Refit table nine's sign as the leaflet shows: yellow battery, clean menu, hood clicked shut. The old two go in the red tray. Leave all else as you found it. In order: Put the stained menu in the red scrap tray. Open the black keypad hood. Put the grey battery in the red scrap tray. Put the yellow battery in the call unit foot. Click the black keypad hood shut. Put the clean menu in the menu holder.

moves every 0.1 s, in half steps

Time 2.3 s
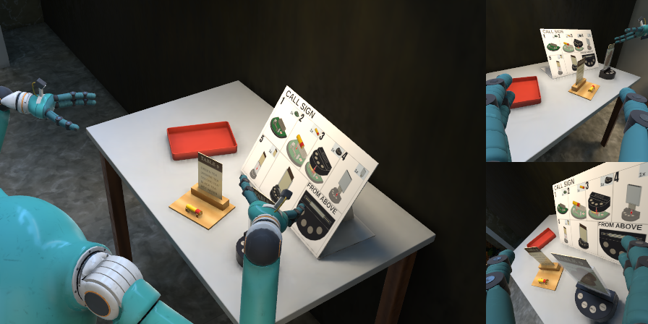C538 R517727505512527596587544477126t500425646i512574647m488574647e498778419 L387733599599511489488501401126t500575645i512426647m488426647e304791577

hold
R500494500 L500494500
R498482498e498480489 L500482498e488476498
R498466498502500498500e493462484 L498466498502500498500e481458494
R498452498e495450485 L496452497e481446494
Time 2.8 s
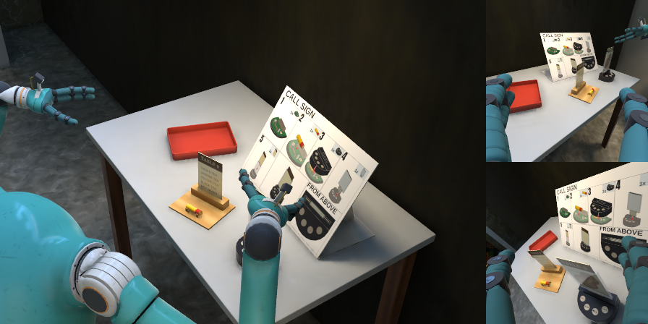C538 R517721504513526596587543477126t500425646i512574647m488574647e498774417 L387727599599510489488502401126t500575645i512426647m488426647e302786577

R498444498e500440488 L498444498e484440499
R498448498e498444489 L500448500e490442498
R498454498500500500500e494452491 L500454500500500500500e491450492
R500454498e494452489 L498454498e492448490
R500458500502500498500e492454488 L498456498502500500500e492450488
